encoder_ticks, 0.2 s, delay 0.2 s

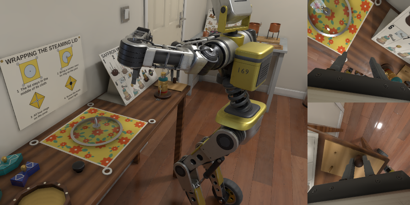R joints 72 41 -85 100 75 -85 101, 439 -162 34, 0 1 -100, -66 -75 -1, 24. L joints 122 67 -113 128 -87 88 92, 367 272 196, 15 10 -98, 54 -84 0, 66. Torso joints 371. Base. Camera -379 1035 645, 56 -68 -48, -77 -64 1
2864,2512,1077,3191,2903,1082,3194,24,3435,2805,758,3504,1062,3046,3090,66,371,0,0,2048

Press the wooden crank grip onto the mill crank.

2897,2516,1073,3205,2930,1067,3206,0,3435,2805,758,3505,1061,3046,3090,66,371,0,0,2048
